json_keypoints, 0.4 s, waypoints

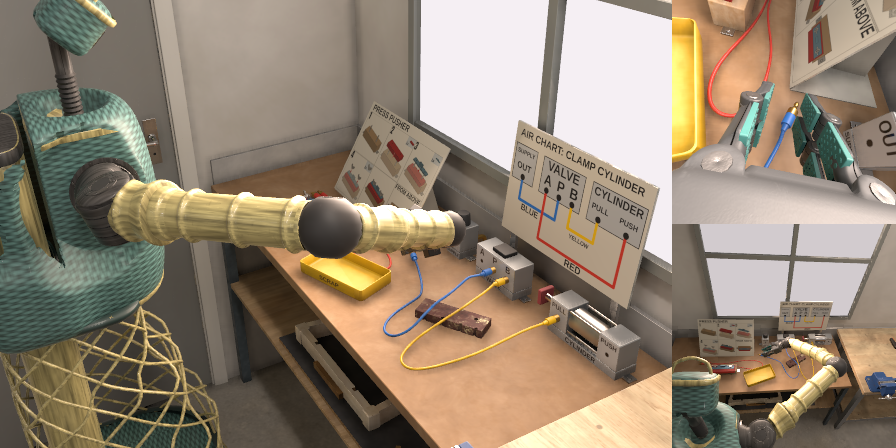R 780 -248 71, 6 80 -60, 100 -8 -1, 34. Camera -91 -1729 1109, 35 79 -49, 90 -43 -5
{"arm": {"points": [772.9, -344.2, 142.6, 753.3, -245.9, 71.2, 807.5, -250.4, 70.9]}}

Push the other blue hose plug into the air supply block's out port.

{"arm": {"points": [761.6, -327.6, 126.7, 767.0, -228.2, 54.4, 818.5, -245.9, 54.4]}}
